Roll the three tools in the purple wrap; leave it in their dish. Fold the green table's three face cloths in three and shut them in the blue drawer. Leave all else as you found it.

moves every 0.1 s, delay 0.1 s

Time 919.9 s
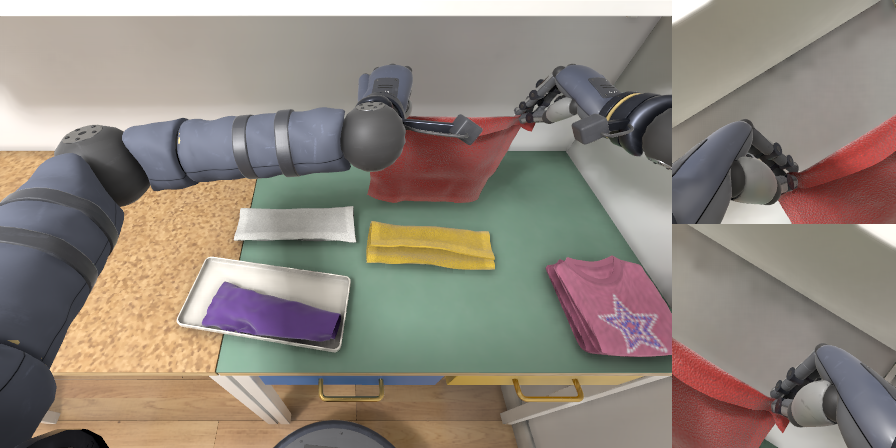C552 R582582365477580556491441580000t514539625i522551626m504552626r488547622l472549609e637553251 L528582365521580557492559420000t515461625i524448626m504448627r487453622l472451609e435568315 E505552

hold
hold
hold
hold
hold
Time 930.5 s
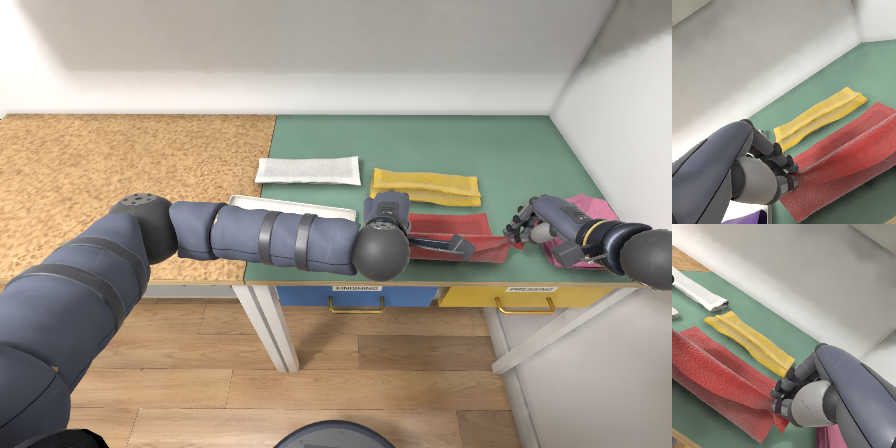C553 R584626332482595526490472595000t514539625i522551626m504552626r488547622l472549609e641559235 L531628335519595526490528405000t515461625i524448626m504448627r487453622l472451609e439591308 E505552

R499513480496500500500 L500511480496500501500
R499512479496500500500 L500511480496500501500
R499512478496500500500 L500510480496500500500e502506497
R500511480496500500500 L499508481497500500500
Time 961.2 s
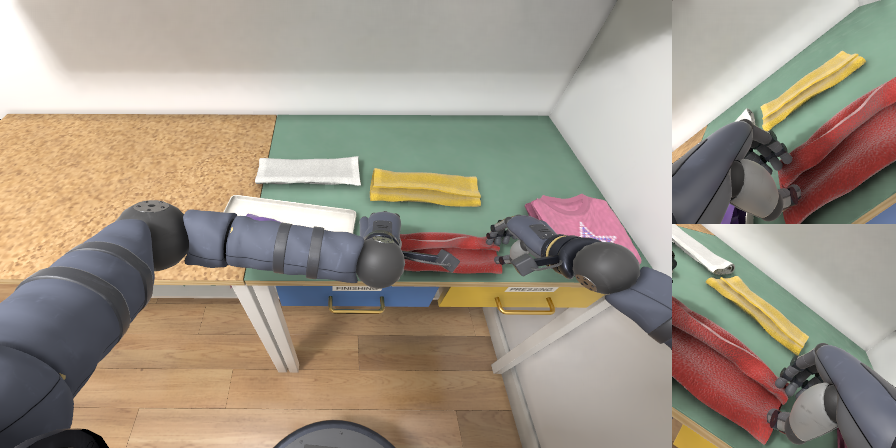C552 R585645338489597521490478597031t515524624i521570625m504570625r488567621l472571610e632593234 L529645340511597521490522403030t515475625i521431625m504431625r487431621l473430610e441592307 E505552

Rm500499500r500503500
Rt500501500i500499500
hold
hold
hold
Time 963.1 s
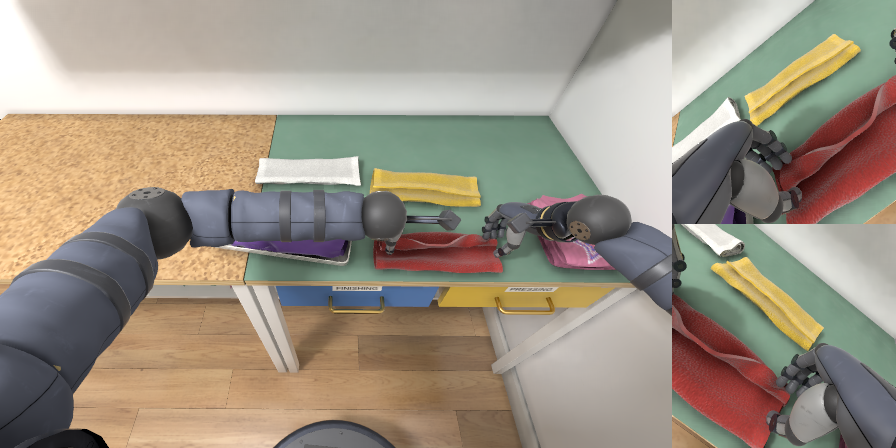C553 R585644342490599494488505599030t515525624i521569625m504569625r488570621l473572609e629593248 L530644343510599494488495401030t515476624i521431625m504431626r488430621l472428610e442588309 E505552

hold
R500500499
hold
hold
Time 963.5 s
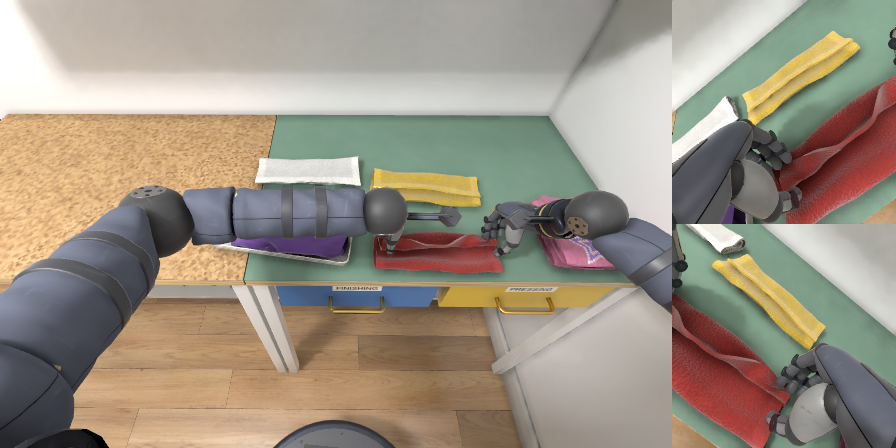C552 R585644342490599493488505599030t515525624i521569625m504569625r488570621l473572609e628593249 L531644343510599493488495401030t515476624i521431625m504431626r488430621l472428610e443588310 E505552

R500496501 L500496501
R500492501 L500492501
R500491501 L500491501
R500493500 L499494500
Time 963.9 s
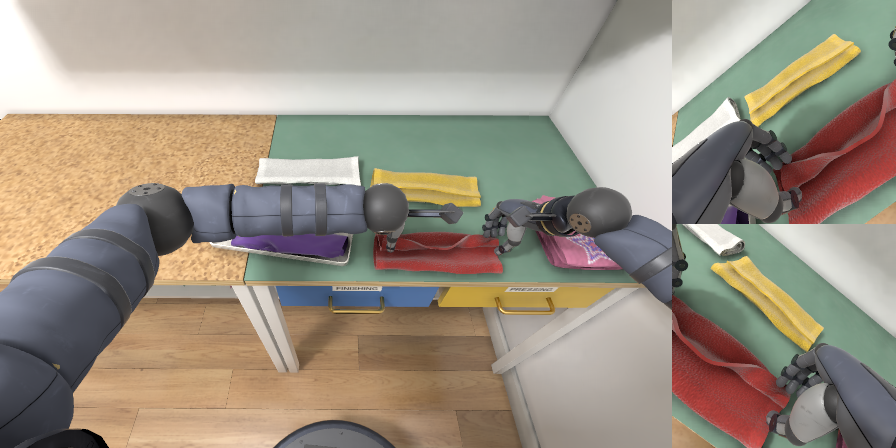C552 R585642342490599493488506599030t515525624i521569625m504569625r488570621l473572609e629592249 L531642343510599493488495401030t515476624i521431625m504431626r488430621l472428610e442587310 E505552

R500496499 L499497499
R500499497 L500499497
R499500494 L500500493
R499500491 L500500489
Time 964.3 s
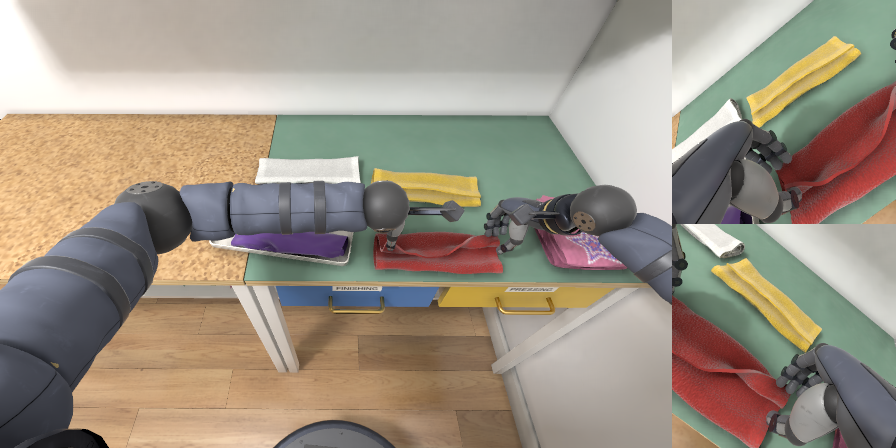C553 R585641340490599493488505599030t515525624i521569625m504569625r488570621l473572609e629591248 L530641342510599493488495401030t515476624i521431625m504431626r488430621l472428610e442587310 E505552

R500500488 L500500488
R500500487 L499500488
R501500487501500500500 L499500487501500500500
R501499487502500501500 L500500487502500499500
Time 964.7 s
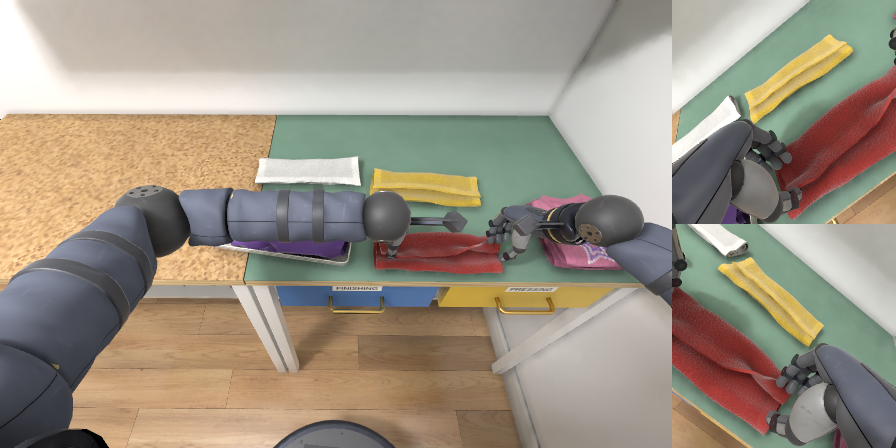C552 R585641336491599494488505599030t515525624i521569625m504569625r488570621l473572609e631590245 L530641337510599494488495401030t515476624i521431625m504431626r488430621l472428610e442587310 E505552

R500499487502500501500 L499499486502500499500
R500499486502500500500 L499498486503500500500e498499500
R501497487503500500500 L498498487503500500500
R501496488503500501500e505493486 L499496489503500500500
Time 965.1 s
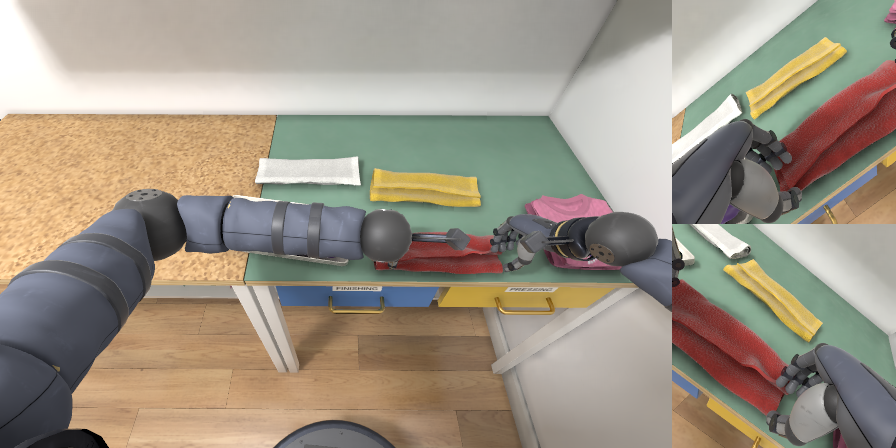C552 R585640330490599498488501599030t515525624i521569625m504569625r488570621l473572609e635585238 L530640331511599498488500401030t515476624i521431625m504431626r488430621l472428610e441589309 E505552

R501493490503500501500e505492488 L498493490503500500500
R502489491503500500500 L498489490503500500500
R502485492504500500500 L497485492504500499500
R501484493504500501500 L498484494504500499500
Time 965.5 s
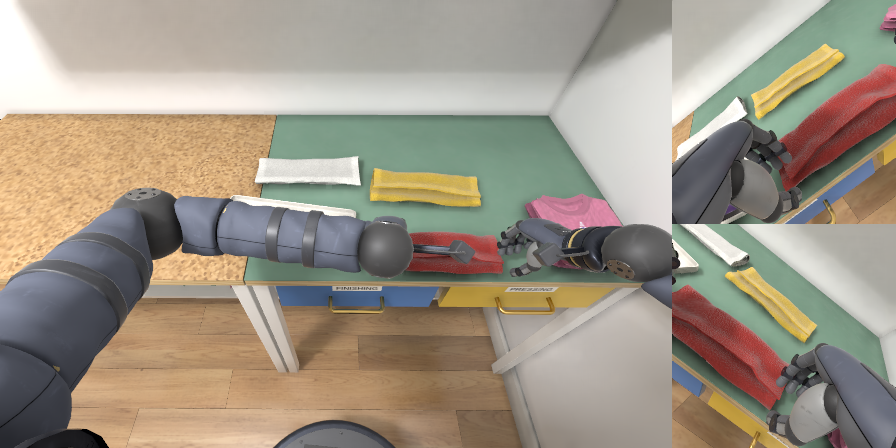C552 R586636326489599503488496599030t515525624i521569625m504569625r488570621l473572609e637581234 L529637327511599503488504401030t515476624i521431625m504431626r488430621l472428610e440588309 E505552

R501489496 L499489496
hold
R500500500 L500500500
hold
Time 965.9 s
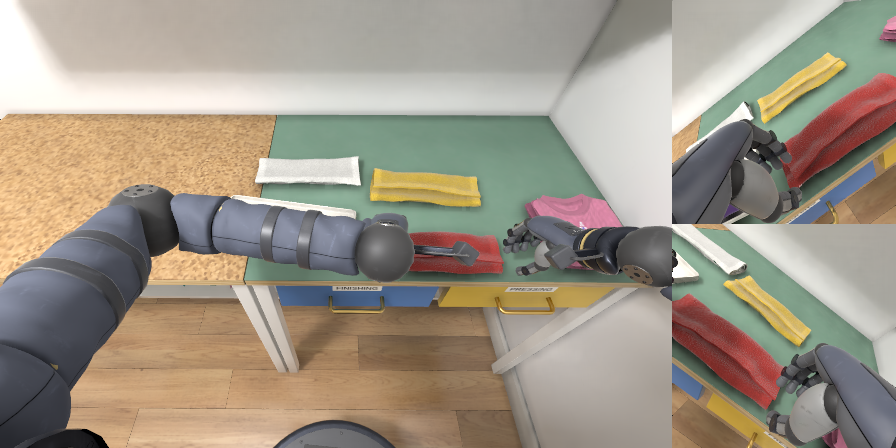C552 R586633325488599505488493599030t515525624i521569625m504569625r488570621l473572609e638577231 L529633326511599505488507401030t515476624i521431625m504431626r488430621l472428610e440587310 E505552

hold
hold
B496500501
B485500504
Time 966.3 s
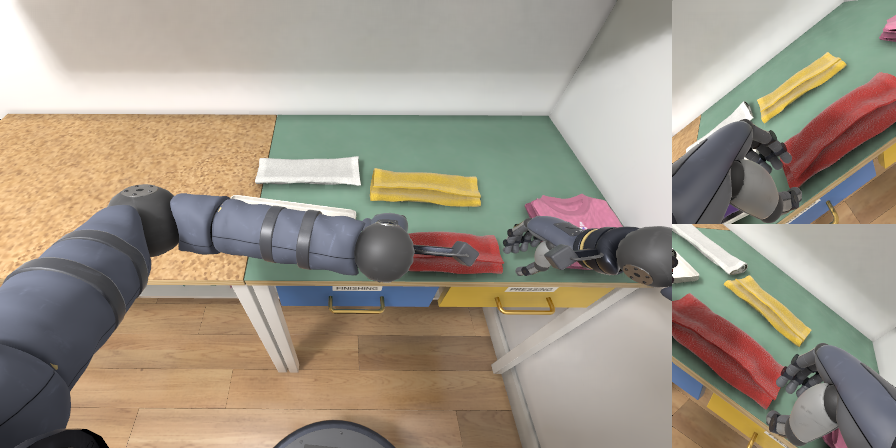C553 R586633325488599505488494599030t515525624i521569625m504569625r488570621l473572609e638577230 L529633326511599505488507401030t515476624i521431625m504431626r488430621l472428610e440587309 E505552

B470500509
B456499513
B447499516
B445499515
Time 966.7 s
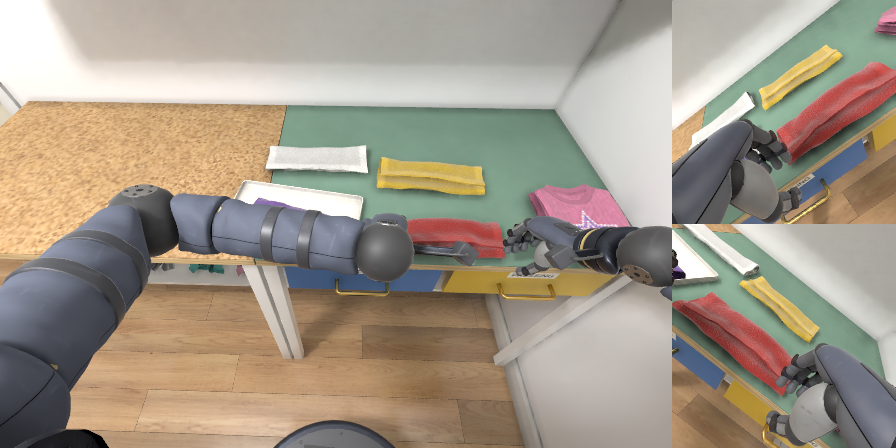C552 R586633325488599505488493599030t515525624i521569625m504569625r488570621l473572609e639577231 L529633326511599505488507401031t515476624i521431625m504431626r488430621l472428610e440587310 E505552

B448499514
B457499512
B470500508
B486500503
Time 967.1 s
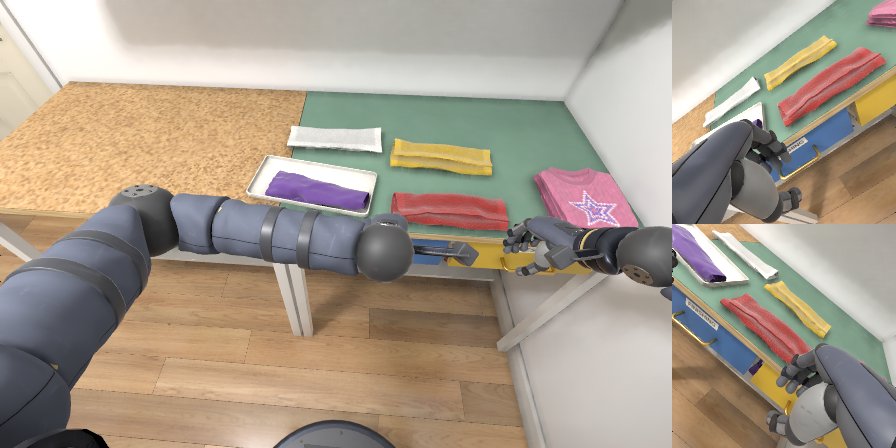C552 R586633325488599506488493599030t515525624i521569625m504569625r488570621l473572609e639577233 L529633326511599506488507401031t515476624i521431625m504431626r488430621l472428610e440587312 E505552

hold
hold
hold
hold
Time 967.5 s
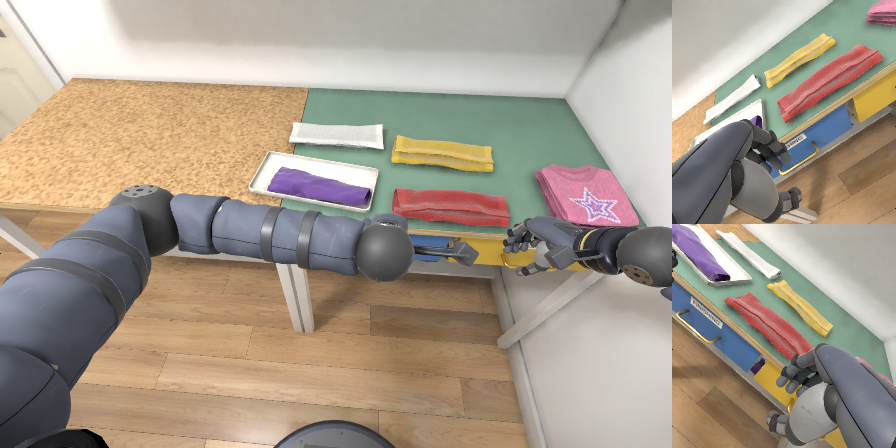C553 R586633324488599505488494599030t515525624i521569625m504569625r488570621l473572609e638577230 L529633326511599505488506401031t515476624i521431625m504431626r488430621l472428610e440587309 E505552

hold
hold
hold
L492494515501502500500
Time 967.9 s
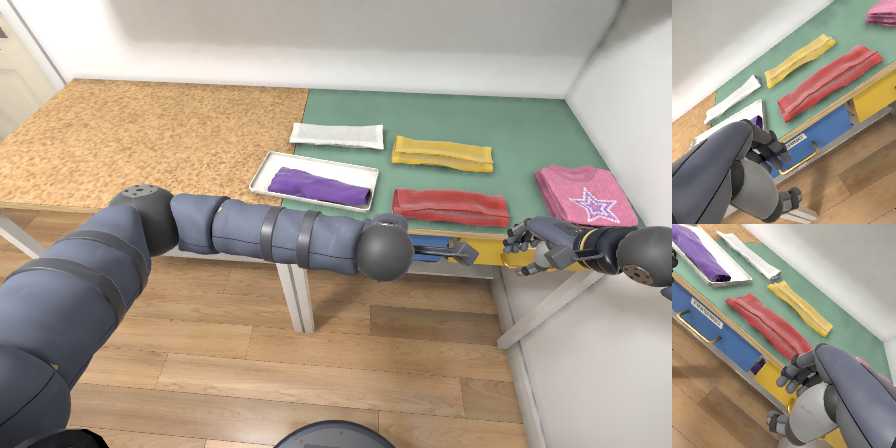C553 R586633325488599505488493599030t515525624i521569625m504569625r488570621l473572609e638577231 L529633326511599505488507401031t515476624i521431625m504431626r488430621l472428610e440587310 E505552

L484486529502504500500
L480483535503504500500
L480484535503504500500e476483502
L481485535503504500500e477483501
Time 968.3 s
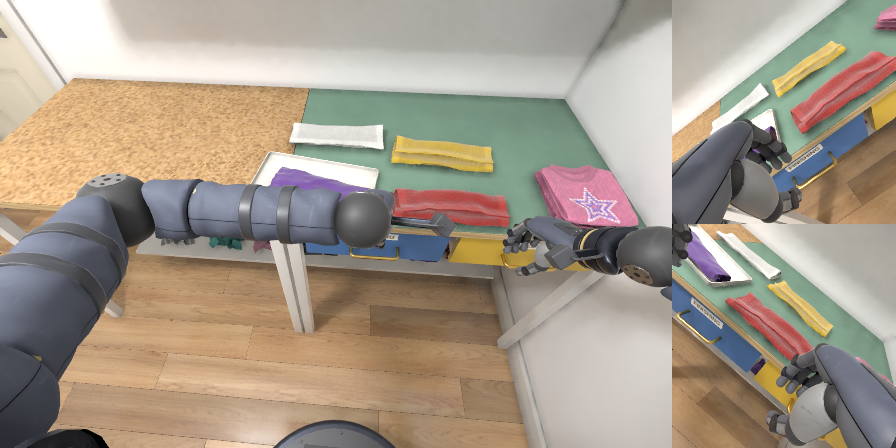C552 R586633325488599505488493599030t515525624i521569625m504569625r488570621l473572609e639577231 L522626340512599508482510402031t515476624i521431625m504431626r488430621l472428610e430581311 E505552

L482485535503504499500e478485499
L482485534503504499500e480487498
L481484533503504500500e482487498
L481484534503504500500e484487498
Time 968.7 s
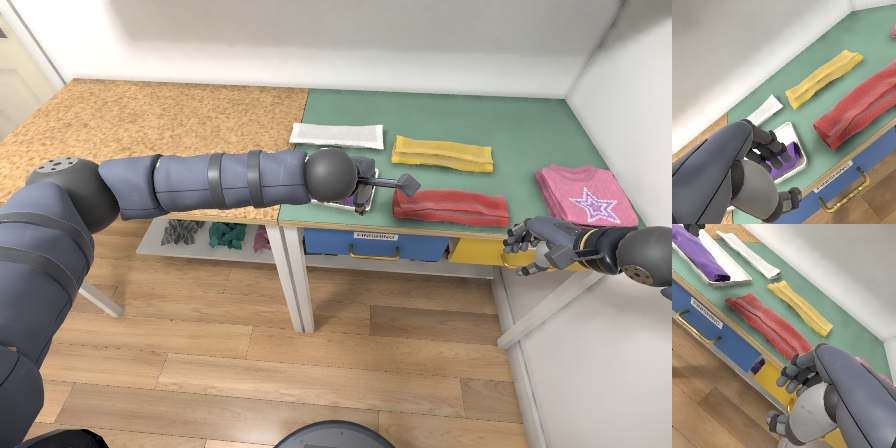C552 R586633325488599505488493599030t515525624i521569625m504569625r488570621l473572609e639577231 L513620355513598512476515404031t515476624i521431625m504431626r488430621l472428610e421575310 E505552

L482486532503504500500e486488498
L489491520
hold
L500499500
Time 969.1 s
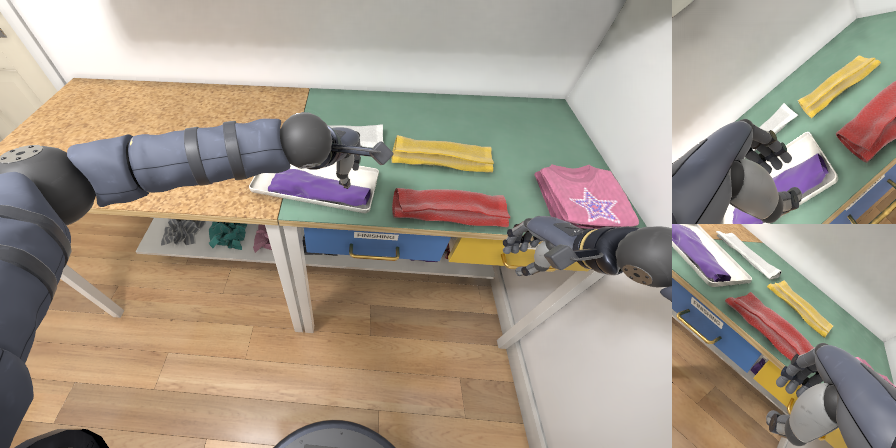C553 R586633325488599505488493599030t515525624i521569625m504569625r488570621l473572609e639577231 L508616364513598514472517405031t515476624i521431625m504431626r488430621l472428610e418571309 E505552

hold
hold
R499500500500500501500
R496501500500501503500
R492501501499503506500
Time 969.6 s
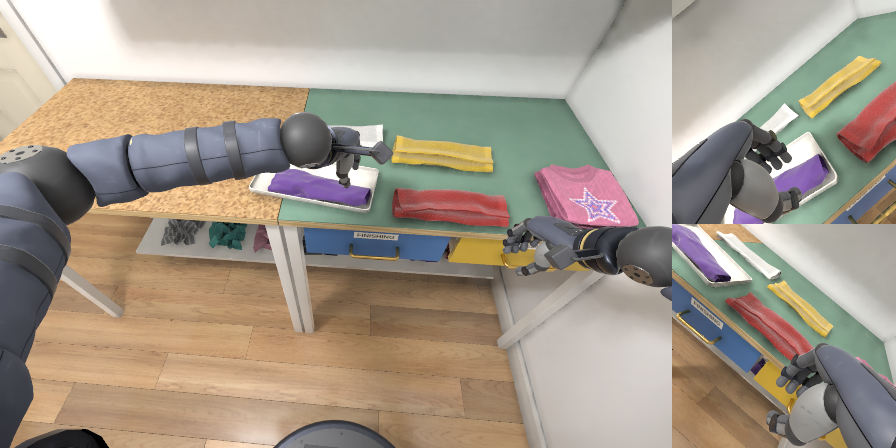C552 R586633325487599505488493599030t515525624i521569625m504569625r488570621l473572609e638577231 L508616364513598514473517405031t515476624i521431625m504431626r488430621l472428610e417571309 E505552

R488502501499505509500
R484502501498506513500
R480502502497507516500e498507502
R477502502497509519500e497509502
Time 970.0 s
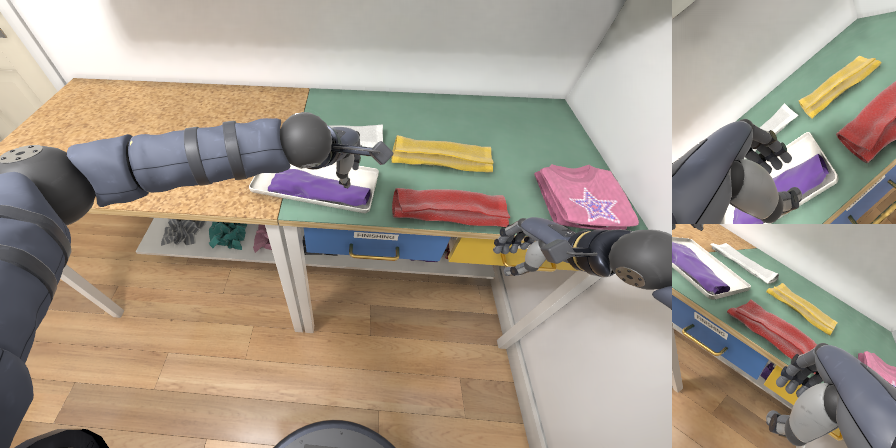C552 R579634325472596504497495600030t515525624i521569625m504569625r488570621l473572609e637580232 L508616364513598514473517405031t515476624i521431625m504431626r488430621l472428610e417571309 E505552

R473501502496511523500e496512502
R471500503494512526500e495514503
R470498504493513528500e494515503
R468496504491515531500e493516503
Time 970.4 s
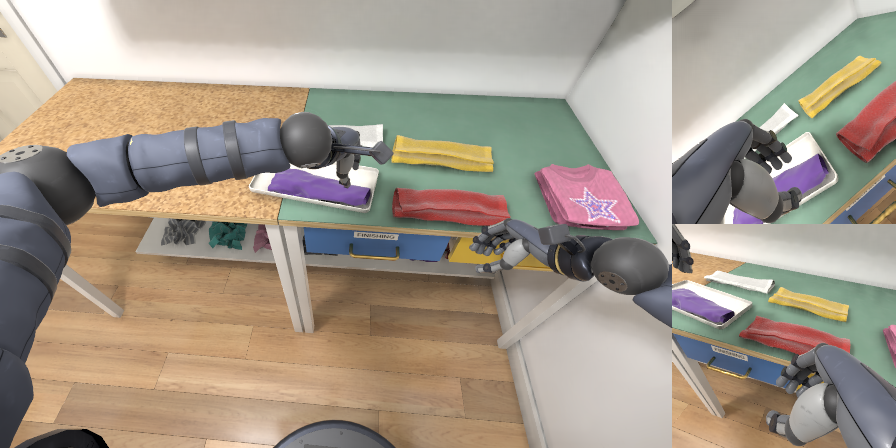C552 R568633326445583504512502599030t515525624i521569625m504569625r488570621l473572609e636584233 L508616364513598514473517405031t515476624i521431625m504431626r488430621l472428610e417571309 E505552

R468495504489516533500e492517503
R469494505487516536500e491518502
R471492506486517538500e489520502
R473490508484518540500e488521501
